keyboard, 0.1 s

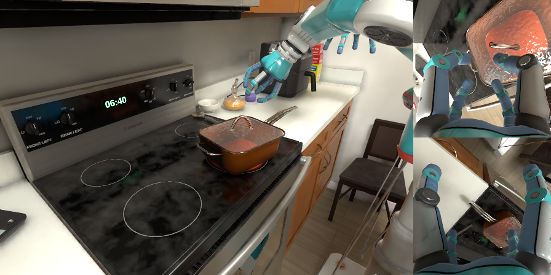R 474 102 845, 0 100 0, -72 0 -70, 126, tips 0 -73 123, 72 0 123, 0 72 123, -72 0 123. L 133 195 675, -56 80 23, 58 18 79, 46, tips 0 30 123, 29 0 123, 0 -29 123, -30 0 123. Camera 442, -1 45 89, 100 2 0

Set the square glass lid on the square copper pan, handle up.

esc
